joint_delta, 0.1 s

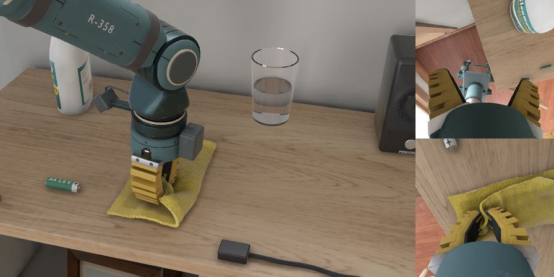R joints 37 55 17 73 -36 54 -117, 596 -429 822, -3 8 -100, 93 37 0, 6. L joints -27 43 -2 93 -20 55 38, 546 -26 1000, 0 0 -100, 0 -100 0, 87. Torso joints 98. Camera 198 -884 1292, 62 56 -55, 67 -74 1

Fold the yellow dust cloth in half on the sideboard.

R499502500496500502500501 L500500500500500500500501
